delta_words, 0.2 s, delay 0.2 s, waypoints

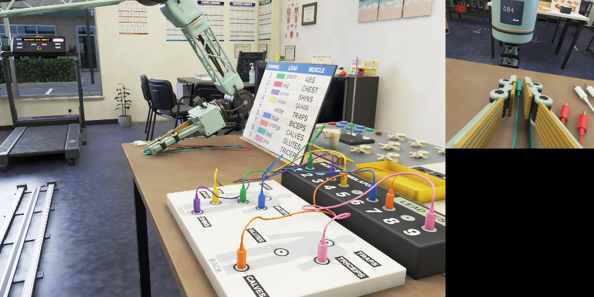R -227 312 1218, -84 42 -34, -38 0 93, 13. Base. Camera 1117, 0 25 97, 100 0 0

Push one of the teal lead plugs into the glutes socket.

R right 4 up 46 near 8 ccw 1 close 13 B500500500
